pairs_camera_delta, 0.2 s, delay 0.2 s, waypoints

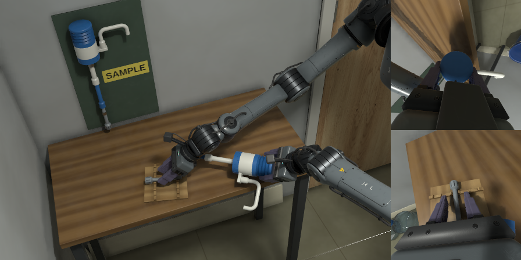R -105 146 1497, -66 57 48, -6 -68 73, 40. L 224 114 1435, -47 15 87, -23 93 -28, 68. Base. Camera 1947, -7 -72 -69

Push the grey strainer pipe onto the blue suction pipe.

R: position x=+1 y=+9 z=+9 rotation rx=+0.2 ry=+0.1 rz=+0.1 grip=-40 | L: position x=+0 y=+0 z=+0 rotation rx=+0.1 ry=-0.1 rz=+0.2 grip=-10 | base forward=+0 left=+0 turn_left=+0.0
